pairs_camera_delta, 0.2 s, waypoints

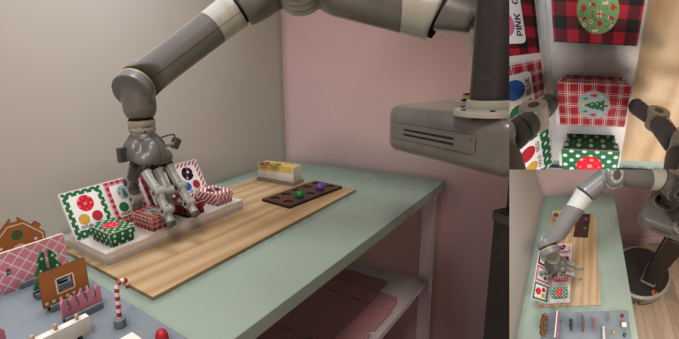R -237 89 934, 5 97 24, 75 12 -65, 85, tips 0 -56 176, 30 117 164, 0 52 178, -30 111 167. Base. Camera 371, -5 -97 -24

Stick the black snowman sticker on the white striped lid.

position x=+0 y=+0 z=+0 grip=+6 thumb thumb_x=+0 thumb_y=-3 thumb_z=+0 index index_x=+0 index_y=+6 index_z=-5 middle middle_x=+0 middle_y=+3 middle_z=+0 ring ring_x=+0 ring_y=+8 ring_z=-5
